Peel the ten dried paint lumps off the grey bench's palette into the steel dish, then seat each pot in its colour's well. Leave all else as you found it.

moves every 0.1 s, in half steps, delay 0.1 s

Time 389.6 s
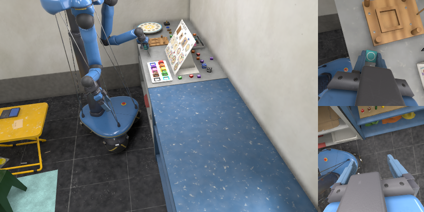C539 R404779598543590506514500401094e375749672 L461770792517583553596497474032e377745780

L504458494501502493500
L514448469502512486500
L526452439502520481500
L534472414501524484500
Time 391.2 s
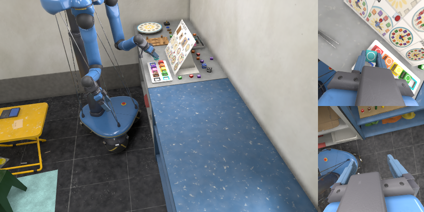C539 R404779598543590506514500401094e375749672 L485759721553580528561487422032e411747762

L531500396506526508500
L532500397506526508500
L532500397506528508500
L533500395504528505500
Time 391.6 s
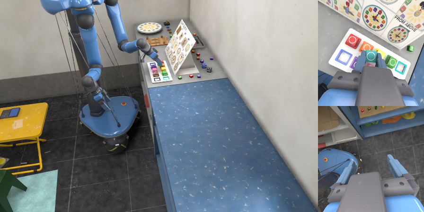C539 R404779598543590506514500401094e375749672 L493759698553582522545494411032e420742746

L533500395500526500500
L532502397498526501500
L530508405498526501500
L520522437497520499500
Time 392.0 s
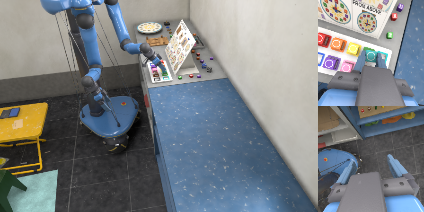C539 R404779598543590506514500401094e375749672 L500760675555583512526497403032e427734732

L511534468497512499500
L504524489500506500500
hold
L501500502
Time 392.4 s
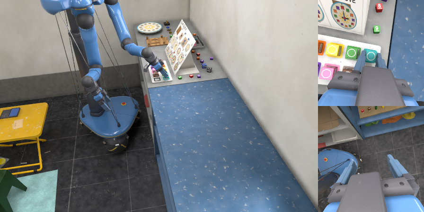C539 R404779598543590506514500401094e375749672 L503765665556583506516497401032e429731728

hold
hold
hold
L500504500
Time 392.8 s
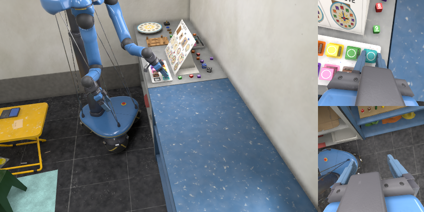C539 R404779598543590506514500401094e375749672 L503765665556583506516497401032e429731728

L501508502
L499512503
L498512501
L500512500
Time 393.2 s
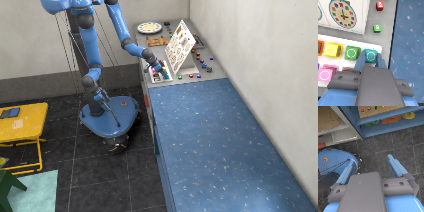C539 R404779598543590506514500401094e375749672 L503767666556583506516497401032e429732729

L500510500
L500506500
hold
hold
L500502500500500500510
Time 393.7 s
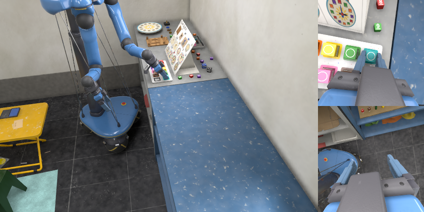C539 R404779598543590506514500401094e375749672 L503769665556583506516497401032e429732729

L500502500500500500509
hold
hold
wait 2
L501486502
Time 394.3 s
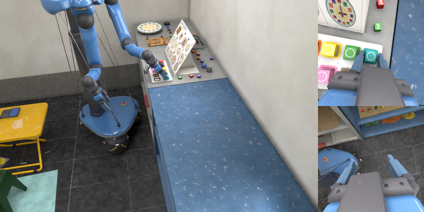C539 R404779598543590506514500401094e375749672 L503769665556583506516497401041e429732729

L499464503500498500500
L499442516500492500505
L497428539500486500500
L496436564502482499500
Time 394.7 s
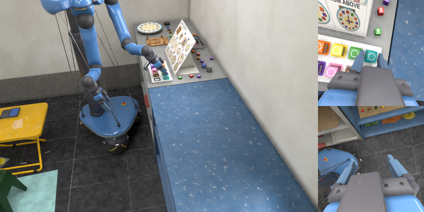C539 R404779598543590506514500401094e375749672 L503760668556583508520497402041e429732729

L494456588502482499500
L494476601502482499500
L493490608502480499500
L493498608503480501500
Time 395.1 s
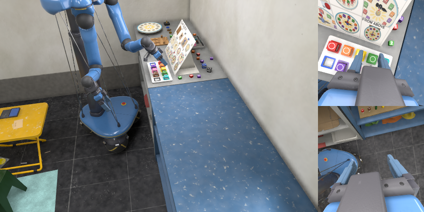C539 R404779598543590506514500401094e375749672 L501751688555582516533497406046e428736735

L493500608504480500500
L493502608504480498500
L492502606502480499500
L492500606502480499500
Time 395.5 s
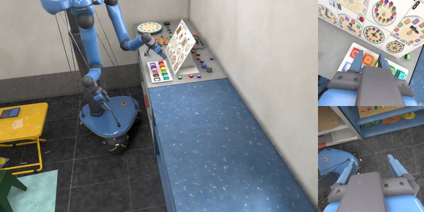C539 R404779598543590506514500401094e375749672 L500751711552582525546498411046e424742747

L492500606504480498500
L492500606503482496500
L494500605501482497500
L492500606502480499500
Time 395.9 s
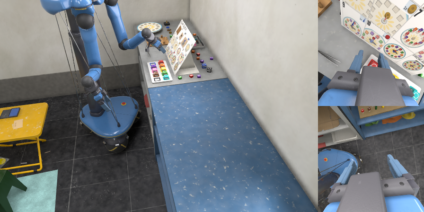C539 R404779598543590506514500401094e375749672 L498751735549581533558498419046e419746758

L492500606503480501500
L491500605503480501500
L491500605504480500500
L491500605504482500500
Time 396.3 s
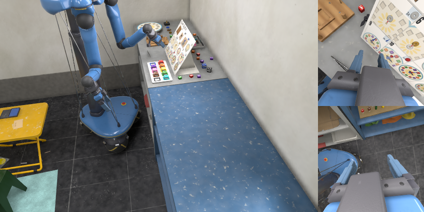C539 R404779598543590506514500401094e375749672 L496751759543581541570499429046e413748767

L491500605503482501500
L491500605502482499500
L491498605502482499500
L492498606504480498500
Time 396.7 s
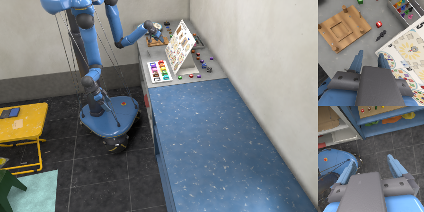C539 R404779598543590506514500401094e375749672 L493751782537580547579500439046e408748772

L493500604504480498500
L494500592502484499500
L494498574502486499500
L497500548
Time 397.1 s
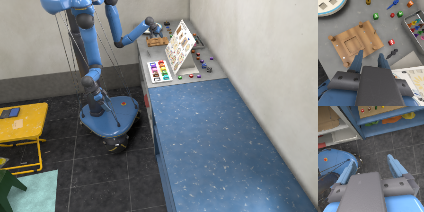C539 R404779598543590506514500401094e375749672 L491751804531579553587500450046e407748774

L501500520502496499500
hold
hold
hold
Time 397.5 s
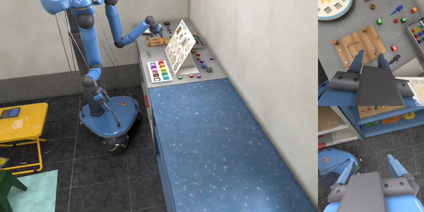C539 R404779598543590506514500401094e375749672 L491751808529579554588500453046e407748774

B501498500
B503493500
B505487500
B508481499
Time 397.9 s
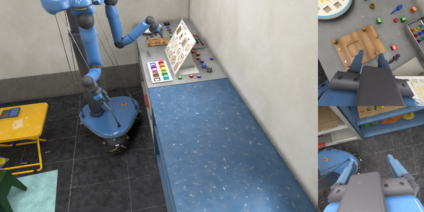C539 R404779597543590506514500401094e375749670 L491751806529579554588499453046e407748773

B511475499
B514469499
B517464499
B519459498
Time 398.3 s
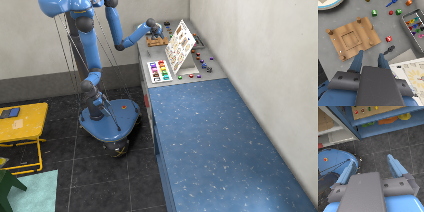C539 R406779583543590506513500401094e377749659 L494751792530579554588500453046e409748761

B521454498
B522450498
B524446499
B526443498
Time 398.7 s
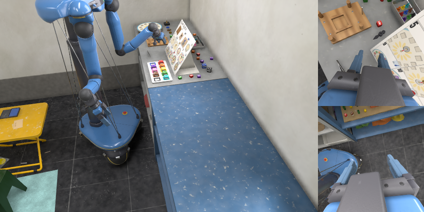C539 R409779560543590505513500401094e380749637 L498751769530579554588500452046e413748739

B527440498
B528438498
B529437498
B529437498
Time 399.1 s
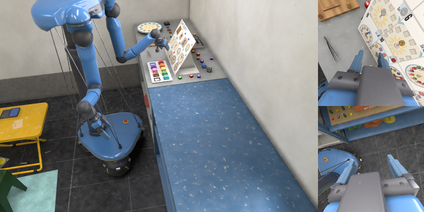C539 R414779530543590505512500401094e385749608 L504751738530579554587500452046e418748710

B528436498
B528437498
B528438498
B527440498
